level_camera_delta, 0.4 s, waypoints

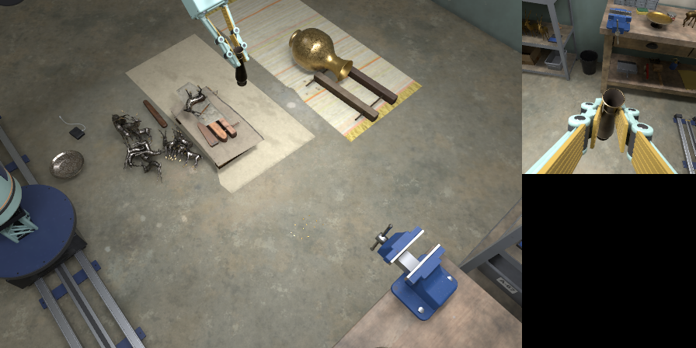R -77 885 940, 47 70 -54, -75 0 -66, 22. Base. Camera 2051, -1 87 50, 100 1 0

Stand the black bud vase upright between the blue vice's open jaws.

R500500500500500500478 B497391500
